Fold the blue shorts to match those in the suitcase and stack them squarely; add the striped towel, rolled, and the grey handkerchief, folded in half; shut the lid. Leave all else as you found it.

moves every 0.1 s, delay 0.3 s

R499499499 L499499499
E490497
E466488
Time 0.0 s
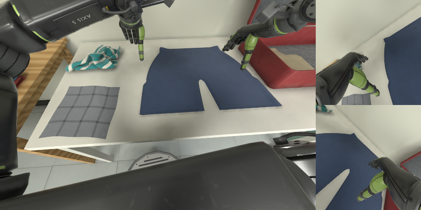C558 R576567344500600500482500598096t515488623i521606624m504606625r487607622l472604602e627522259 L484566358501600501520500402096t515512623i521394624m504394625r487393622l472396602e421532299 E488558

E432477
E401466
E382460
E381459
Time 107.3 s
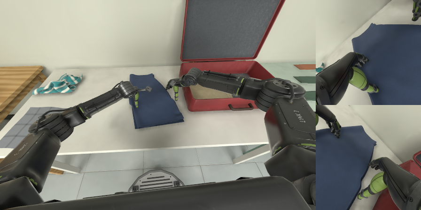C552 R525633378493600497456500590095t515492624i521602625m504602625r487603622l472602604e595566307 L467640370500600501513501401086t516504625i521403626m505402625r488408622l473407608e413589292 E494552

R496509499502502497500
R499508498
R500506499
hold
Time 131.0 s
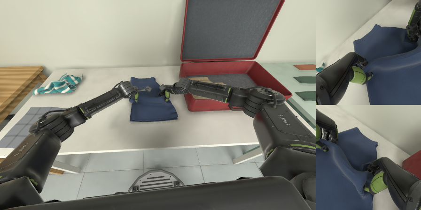C552 R513640374478597495474499596036t515522624i521573626m504573625r488574621l472574609e590575308 L466640371500600501513501401004t517461623i522442625m505441625r487445622l472445610e414589292 E494552

Rt501514495i500492498m500494499r499495500l500497500
Rt501514495i499491498m500494499r500495500l500496500
Ri499491497m500495499r500495500
Rt501515494i499488497m500494499r500494499l500497500
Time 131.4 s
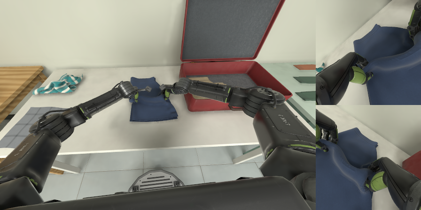C552 R513640374478597495474499596007t517542620i521562623m504566624r488568622l472568609e590575308 L466640370500600501513501401004t517461623i522442625m505441625r487445622l472445610e414589292 E494552

Rt502517492i500487496m500494499r500493498l500497500
Rt502519491i500485495m500493498l500497500
Rt502521489i500484494m501492497l500497500
Rt502522489i499483494
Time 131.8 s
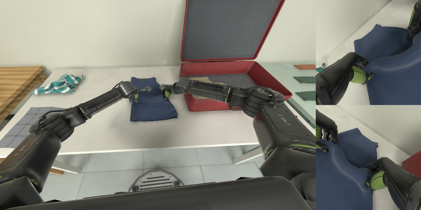C552 R513640374478597495473499596003t517544620i520561624m504563623r487565622l472564609e590575308 L466640370500600501513501401004t517461623i522442625m505441625r487445622l472445610e414589292 E494552

Rl501498500
Rm500492498
Rt502523488i499482493m500491497
R501503499l500499500
Ri500481493
Ri500481493m500491497l500499500
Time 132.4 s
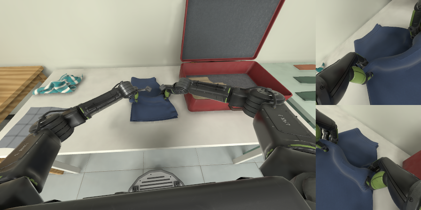C552 R513640374478597495473499596002t517544621i522561625m504560624r487561621l473559609e590575308 L466640370500600501513501401004t517461623i522442625m505441625r487445622l472445610e414589292 E494552

Rl500499500
Rt502524488l500499500
Rt502525487m501491496r501497499l500499500
Ri499481492
Rl500499500
Rr500499500
R501502499 L499504498
R501498499499501499500 L499501498
